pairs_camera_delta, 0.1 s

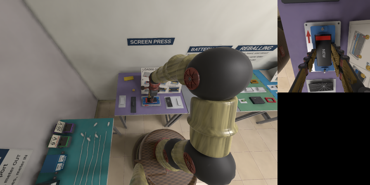R 108 54 849, 0 53 85, -3 -85 53, 43. Camera 1505, 0 -53 -85

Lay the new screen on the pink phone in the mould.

position x=+0 y=+1 z=+3 rotation rx=+0.0 ry=-0.4 rz=+0.2 grip=-4
